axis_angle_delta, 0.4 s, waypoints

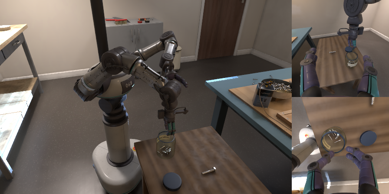R 407 -172 803, 0 0 -100, 69 -73 0, 21, tips 0 -17 96, 8 16 97, -8 16 96. L 364 -19 906, 57 -76 -30, -82 -55 -15, 83, tips 0 50 96, 8 -49 97, -8 -49 97. Camera 605 -685 1293, -42 74 -53, 87 49 -2

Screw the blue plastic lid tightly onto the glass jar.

right position: 1.8 -2.8 0.3; rotation: 0.01 -0.01 1.00 35.4; gripper: 5.5; thumb: 0.0 -1.9 0.0; index: 0.0 1.9 0.0; middle: 0.0 1.9 0.0
left position: 0.0 -2.7 -5.4; rotation: -0.87 0.18 -0.47 4.0
